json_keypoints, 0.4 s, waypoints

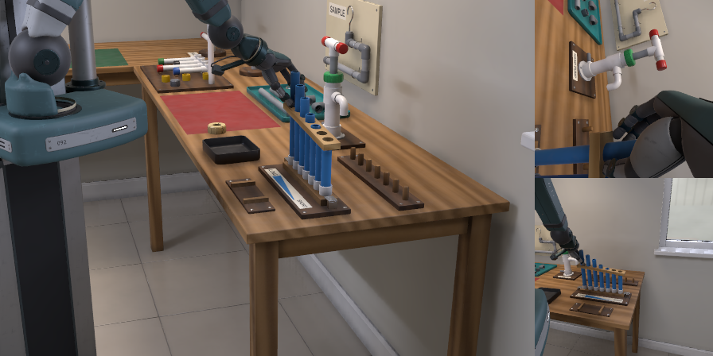R 242 535 990, 46 24 -85, -19 97 17, 27, tips 15 26 125, 24 67 125, 6 67 125. Base. Camera 1358 -743 1408, -64 68 -34, 73 69 0
{"arm": {"points": [186.9, 505.8, 1092.1, 246.6, 512.3, 985.7, 237.6, 557.4, 993.6], "thumb": [14.5, 25.5, 125.1], "index": [23.8, 67.1, 125.1], "middle": [6.1, 67.2, 125.2]}, "base": [0.0, 0.0, 0.000]}

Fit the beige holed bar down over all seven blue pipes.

{"arm": {"points": [187.5, 505.9, 1066.8, 246.7, 512.4, 960.0, 237.6, 557.8, 968.1], "thumb": [15.5, 26.5, 124.1], "index": [23.6, 66.7, 126.0], "middle": [6.0, 67.1, 125.3]}, "base": [0.1, 0.0, 0.000]}
